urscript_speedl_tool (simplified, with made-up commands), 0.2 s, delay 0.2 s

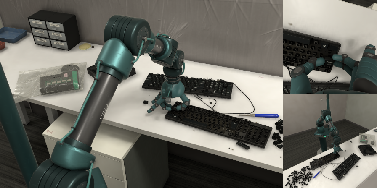R 67 913 1153, 0 100 0, -97 0 24, 21, tips 0 -23 129, 35 97 134, 12 15 130, -12 18 131, -35 94 136. Camera 942, -4 58 81, 100 8 0

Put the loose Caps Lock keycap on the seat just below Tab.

speedl(in_tool([0.000, -0.001, 0.016, -0.02, 0.00, -0.01]), a=5)
rq_move(221)
set_thumb([0.000, 0.000, 0.000])
set_index([0.000, 0.000, 0.000])
set_middle([0.000, 0.000, 0.000])
set_ring([0.000, 0.000, 0.000])
set_little([0.000, 0.000, 0.000])
